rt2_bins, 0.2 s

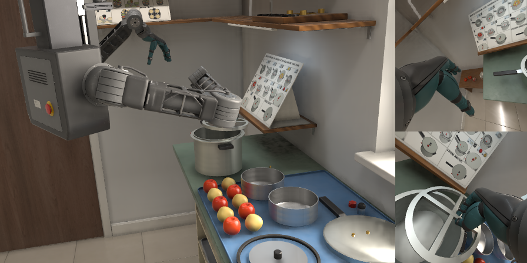R 584 -158 221, 0 0 -100, 86 -51 0, 5, tips 17 35 123, 22 55 125, 5 55 125, -12 55 120. L 579 264 450, 0 0 -100, -100 0 0, 96, tips 15 12 123, 21 -106 124, 4 -106 125, -13 -107 122. Base. Camera -531 -1239 687, 63 71 -31, 74 -67 -6

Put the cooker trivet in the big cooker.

0 123 151 119 128 128 128 255 128 128 128 128 128 128 128 128 128 128 128 128 128 128 128 128 128 128 0 128 128 128 128 128 128 128 128 128 128 128 128 128 128 128
